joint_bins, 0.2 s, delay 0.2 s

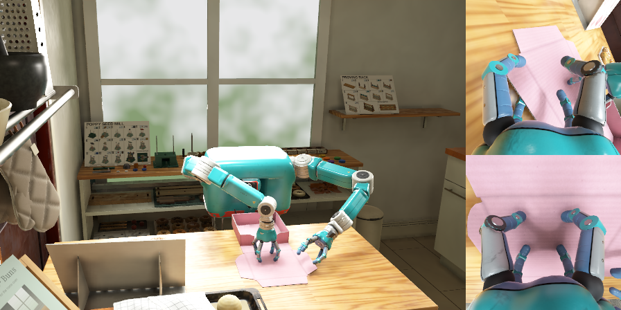R joints 113 23 -108 77 118 -62 21, 495 -13 16, 1 1 -100, 71 70 1, 72, tips 0 -43 123, 43 0 122, 0 43 123, -43 0 123. L joints 77 61 -82 92 -45 21 -55, 588 129 49, 37 -78 -50, 20 -46 86, 76, tips 0 43 123, 43 0 123, 0 -46 123, -43 0 123. Torso joints 308. Base. Camera 2077 -434 891, -95 17 -27, 17 99 2

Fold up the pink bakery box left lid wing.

128 128 128 129 128 128 128 150 128 128 128 128 128 129 128 128 128 128 128 128 155 125 101 131 119 122 158 133 128 128 128 128 128 128 128 129 128 128 128 128 128 128 128 128
